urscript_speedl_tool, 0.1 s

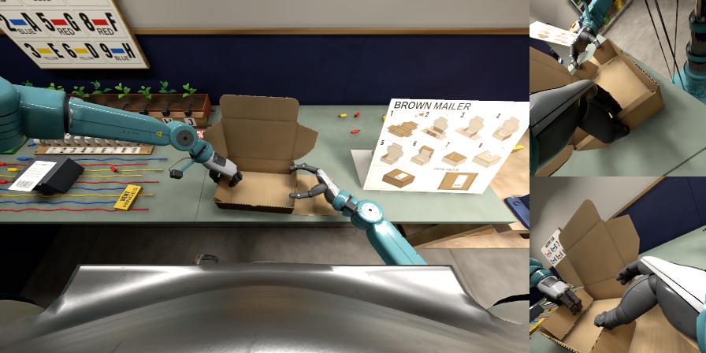R 92 485 292, -97 24 9, 6 -12 99, 78, tips 19 0 124, 21 93 125, 5 94 125. L -134 523 309, -13 99 1, -99 -13 2, 23, tips 13 -27 123, 19 -63 124, 4 -67 125. Base. Head 0 57. Camera 566, 0 84 54, 100 0 0

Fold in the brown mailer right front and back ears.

speedl(in_tool([0.000, 0.000, 0.000, 0.00, 0.00, 0.00]), a=5) # right
rq_move(51) # right
set_thumb([0.000, 0.000, 0.000]) # right
set_index([0.000, -0.020, 0.000]) # right
set_middle([-0.003, -0.015, 0.000]) # right
speedl(in_tool([0.000, 0.000, 0.000, 0.00, 0.00, 0.00]), a=5) # left
rq_move(232) # left
set_thumb([-0.012, 0.042, 0.029]) # left
set_index([0.001, -0.026, 0.013]) # left
set_middle([-0.002, -0.014, 0.006]) # left
set_base([0.000, 0.000, 0.00])
set_head([0.00, 0.00])
